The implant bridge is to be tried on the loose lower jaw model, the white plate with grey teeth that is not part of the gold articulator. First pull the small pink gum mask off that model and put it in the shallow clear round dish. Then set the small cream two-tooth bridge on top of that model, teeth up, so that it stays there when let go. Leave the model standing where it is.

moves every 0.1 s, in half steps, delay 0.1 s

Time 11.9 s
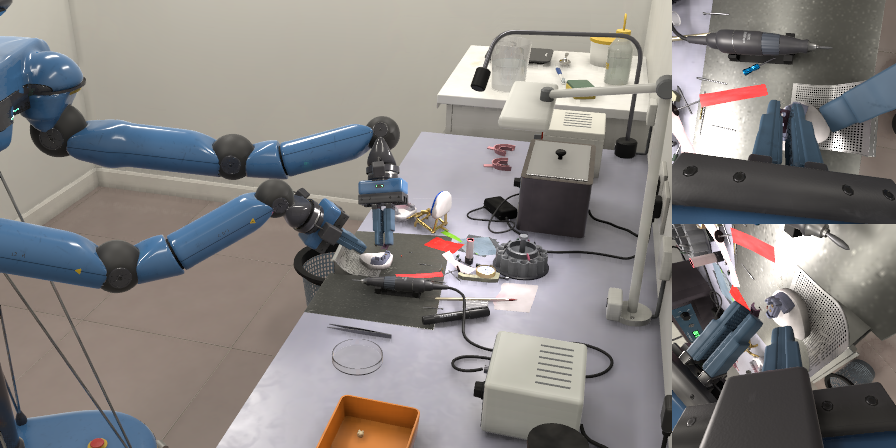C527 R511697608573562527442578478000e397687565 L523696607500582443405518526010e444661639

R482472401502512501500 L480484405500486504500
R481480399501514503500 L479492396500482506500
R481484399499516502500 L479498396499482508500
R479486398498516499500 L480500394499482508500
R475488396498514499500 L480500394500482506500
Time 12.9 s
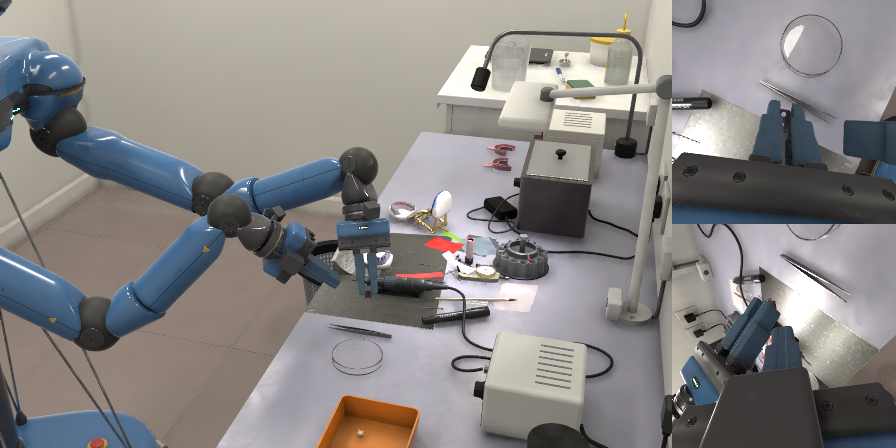C527 R499688556578562508438578494000e391701545 L513693553507583445400506496010e437669611

R465486401500518500500 L482522406500484506500
R461488404500516500500 L484532419500488504500
R465488412500514500500 L489528444501492503500
R467488423500514500500 L493520467499494502500
R476492446499512502500 L499506487
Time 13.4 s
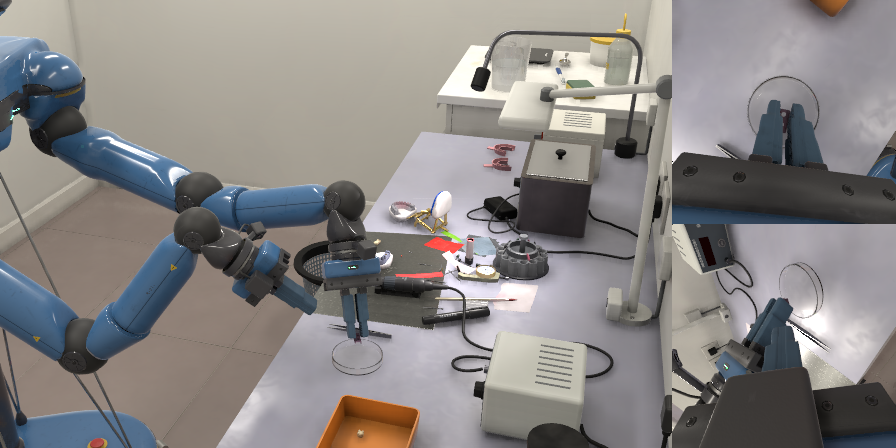C527 R489684529578562497438578503000e388705534 L508700529509584447401500483010e433662598

R487494467
R495496485498502499500
hold
L500500500
hold
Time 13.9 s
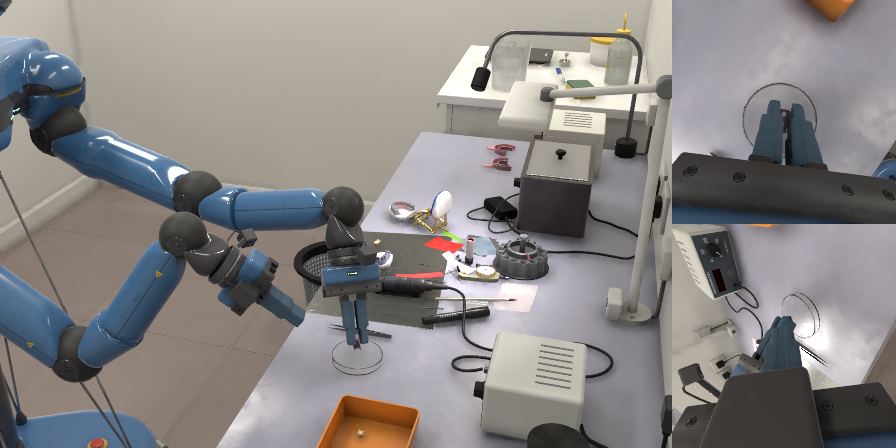C527 R485683521578563492438578506000e387706531 L508701527510584446402500481010e433662598

L500500500
L500508500
L499514502
L499520502
L500522500501498498500
L500518500
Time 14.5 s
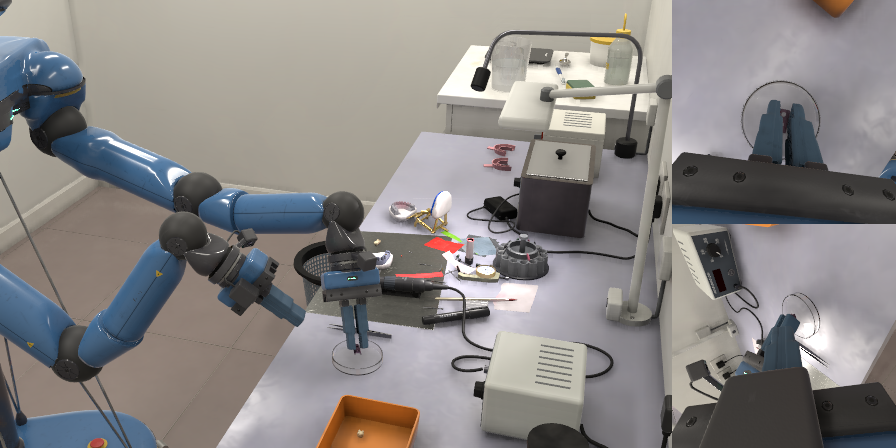C527 R485683521578563492438578506000e387706531 L508704527510584446402500481010e433663598

L498512499500500500500
hold
hold
L500500500500500500508
hold
hold
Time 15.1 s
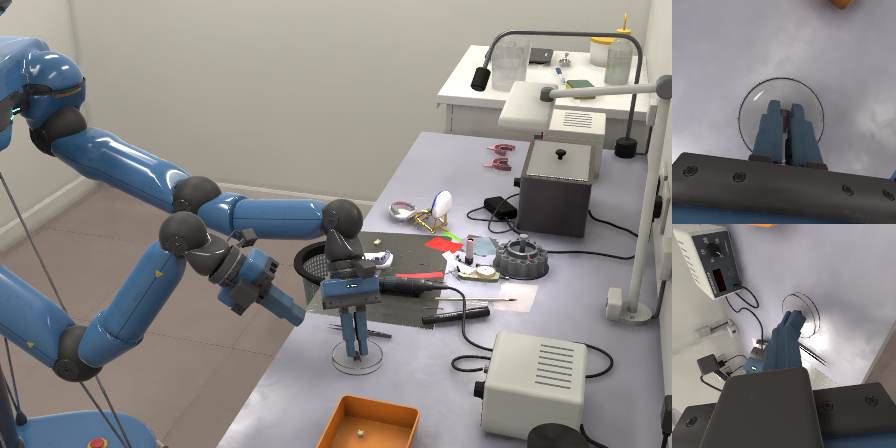C527 R485683521578563492438578506000e387706531 L508706527511584447402500481010e432665598

hold
L500498500
L500486500
L500470504
L503454527504506500500
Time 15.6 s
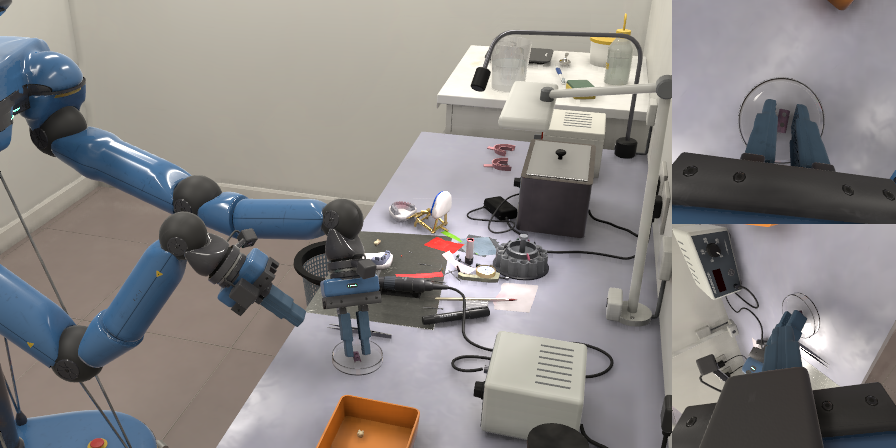C527 R485683521578563492438578506000e387706531 L508705527511584447402500481018e432664598

L505444553509512499500
L508452580513516499500
L509472600516520497497
L510488609517522496507
L510500611518522498500
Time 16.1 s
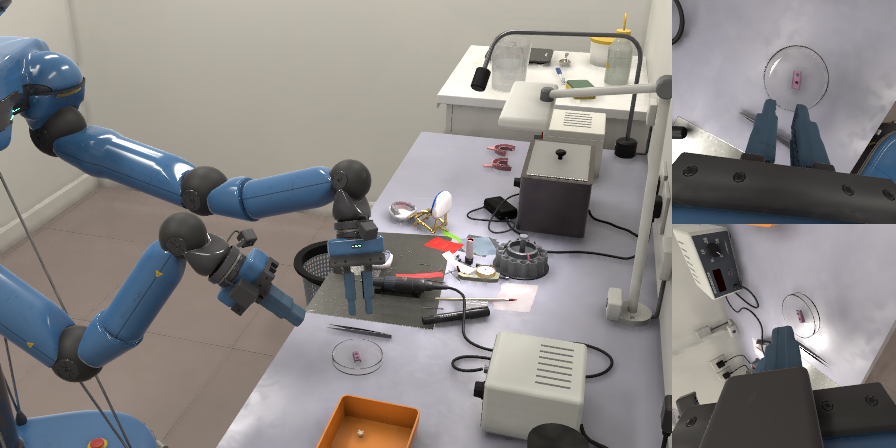C527 R485683521578563492438578506000e387706531 L510694544506588454400503492018e436662604

L510504611520522499500
L511502611519522496500
L511502611519522496500
L511502611518524498500
L512502609518524498500
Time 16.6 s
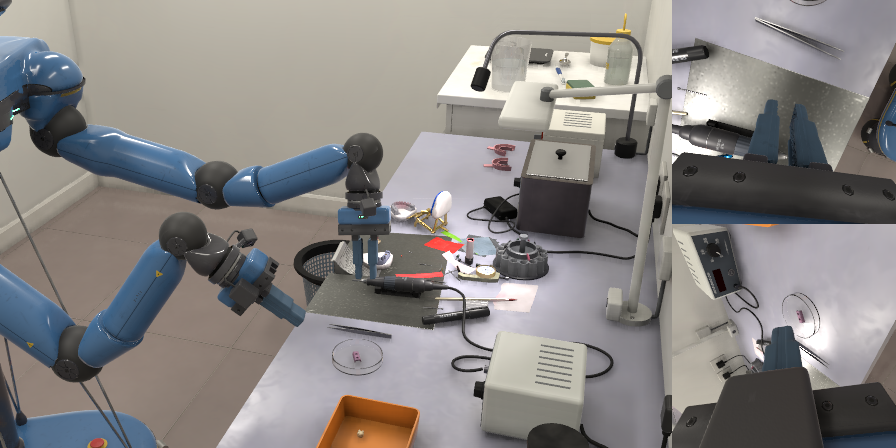C527 R485683521578563492438578506000e387706531 L513694575501595468401506514015e440664615

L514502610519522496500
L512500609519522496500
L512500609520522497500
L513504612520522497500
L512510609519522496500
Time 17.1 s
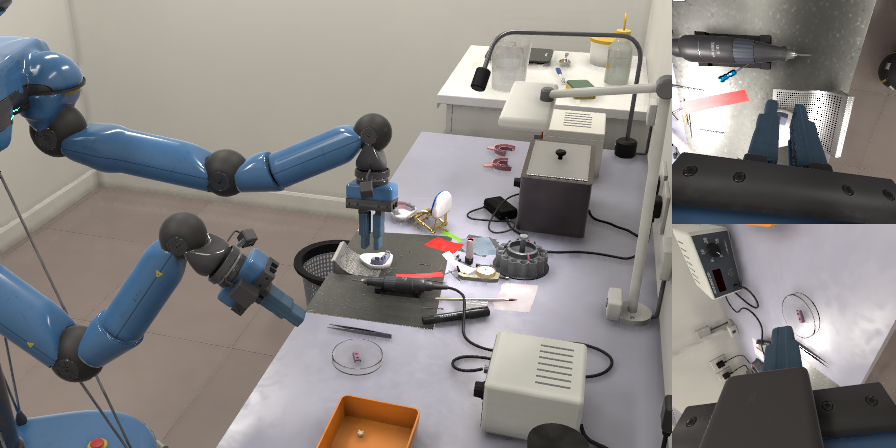C527 R485683521578563492438578506000e387706531 L518695609499599487408504539015e443662629

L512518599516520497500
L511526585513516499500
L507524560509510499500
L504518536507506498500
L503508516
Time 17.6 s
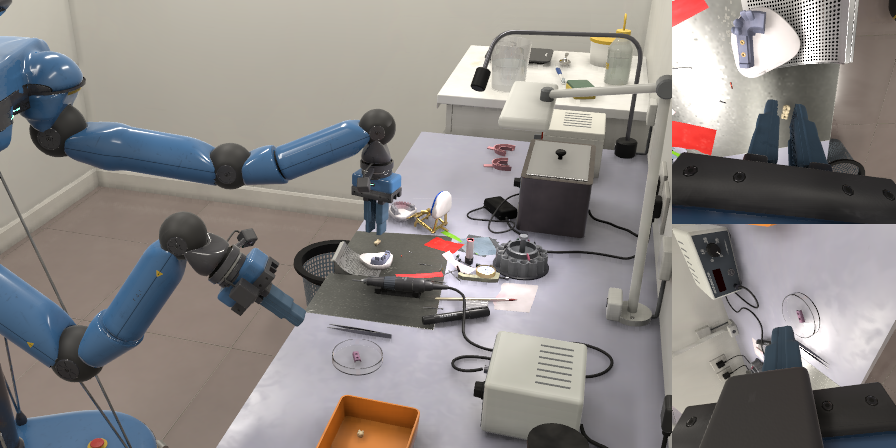C527 R485683521578563492438578506000e387706531 L521700631500600499415501552015e444663636

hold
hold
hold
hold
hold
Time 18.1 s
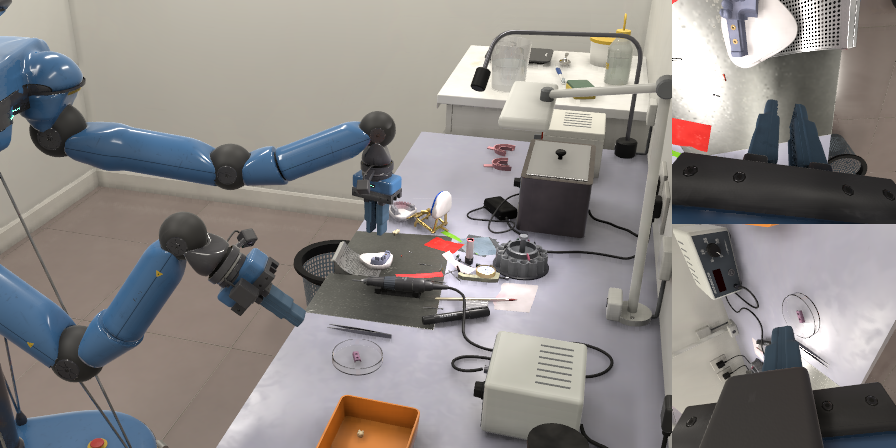C527 R485683521578563492438578506000e387706531 L521701633500600500415500553015e444663636

hold
L499500502500502500500
L505500508499504497500
L513498518496504494500
L524498533492508488500
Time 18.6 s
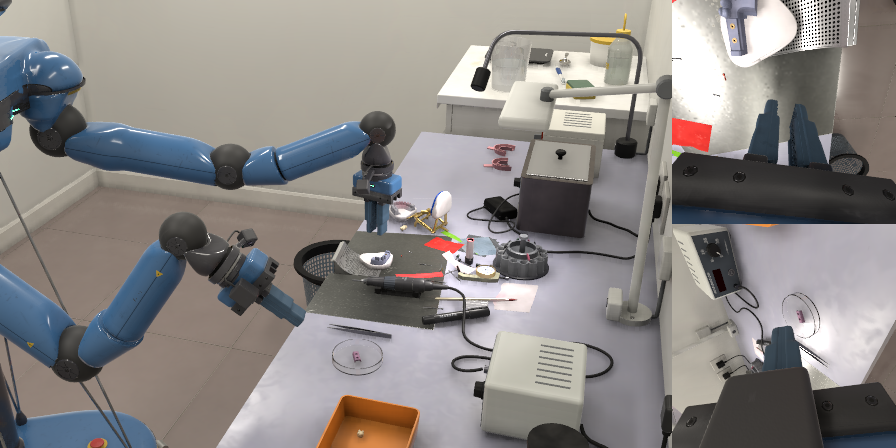C527 R485683521578563492438578506000e387706531 L521701633501600500416501554015e444663637

L535500548487514482500
L540500553486516482500
L539498551486514482500
L529498537490510486500
L518498522495506492500
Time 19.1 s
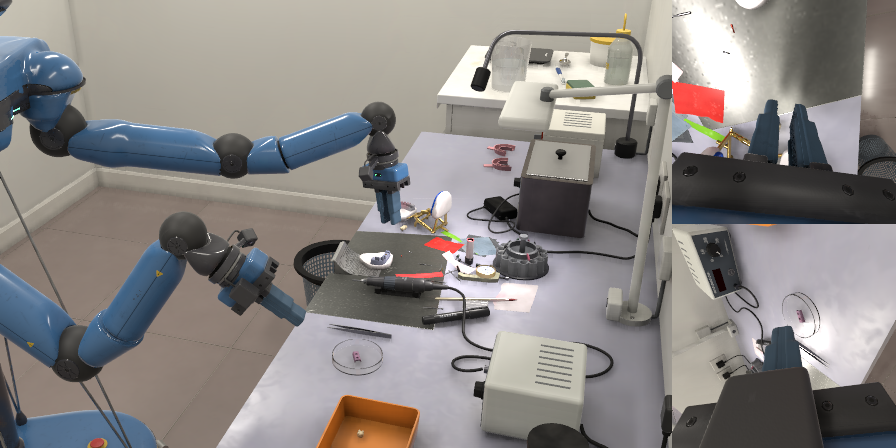C527 R485683521578563492438578506000e387706531 L531701646516598486425521563015e444660649

L507498509498504495500
L501500503
hold
hold
L504506506497498497500
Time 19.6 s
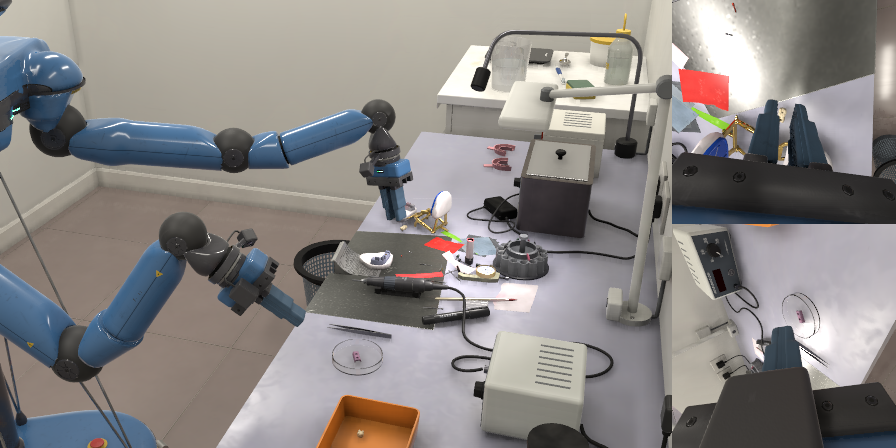C527 R485683521578563492438578506000e387706531 L533701648518597484427524564015e444659650

L509512510493498495500
L512524509493498495500
L513528505
L508526501499498497500
L505514498
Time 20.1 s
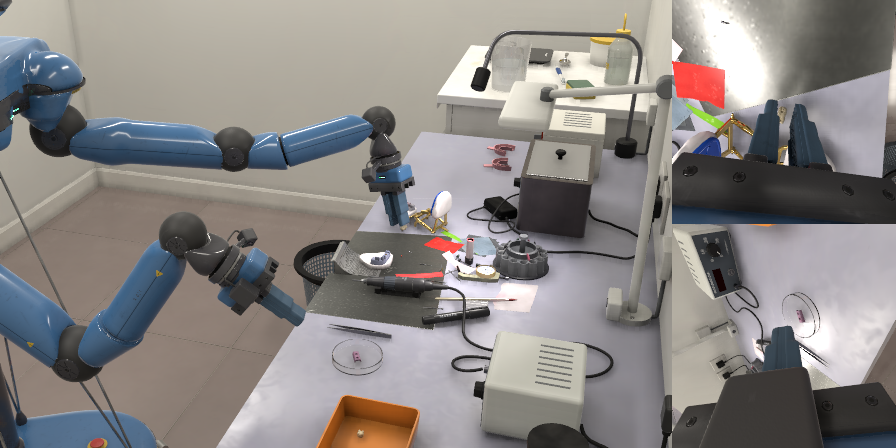C527 R485683521578563492438578506000e387706531 L535706650521596481427529562015e444658652

L501508498
hold
L500500500
L500500500500500500497
hold
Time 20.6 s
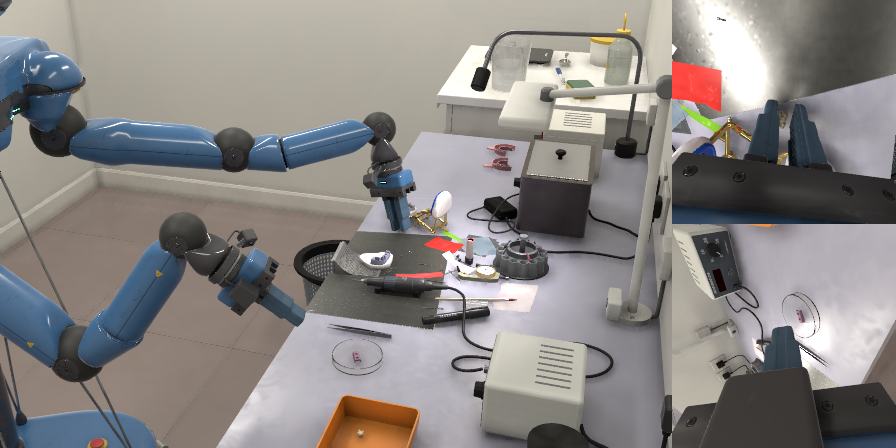C527 R485683521578563492438578506000e387706531 L536708649522596481427529562015e444659651

hold
hold
L500498500500500500497
hold
L500498500500500500497
